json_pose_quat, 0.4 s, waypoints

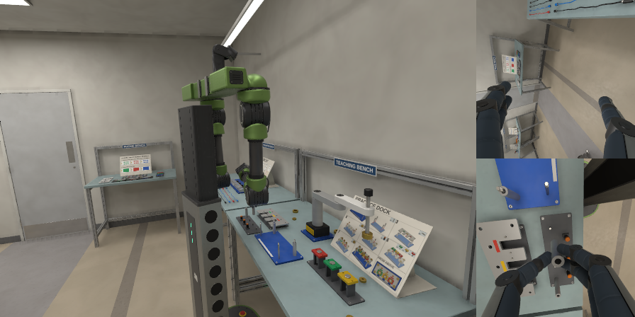R 268 118 986, -6 3 -100, -96 26 6, 6, tips 0 -12 145, 12 10 146, -12 10 147. L 93 632 1133, 3 81 -58, -2 -58 -82, 126, tips 0 75 145, 12 -74 147, -12 -74 147. Base. Camera -520 -1128 1522, 48 86 -16, 87 -49 -6
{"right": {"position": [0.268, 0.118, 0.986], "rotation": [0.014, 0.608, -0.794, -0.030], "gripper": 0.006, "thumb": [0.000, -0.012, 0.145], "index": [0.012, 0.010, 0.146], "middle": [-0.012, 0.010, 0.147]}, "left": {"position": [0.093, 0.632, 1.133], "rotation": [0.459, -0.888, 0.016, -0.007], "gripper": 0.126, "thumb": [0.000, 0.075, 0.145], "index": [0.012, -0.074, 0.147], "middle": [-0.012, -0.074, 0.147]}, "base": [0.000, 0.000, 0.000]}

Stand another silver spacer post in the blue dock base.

{"right": {"position": [0.245, 0.020, 0.995], "rotation": [0.024, 0.649, -0.759, -0.036], "gripper": 0.000, "thumb": [0.000, -0.001, 0.140], "index": [0.012, 0.001, 0.142], "middle": [-0.012, -0.001, 0.142]}, "left": {"rotation": [0.459, -0.888, 0.020, -0.010]}, "base": [0.001, 0.000, 0.000]}
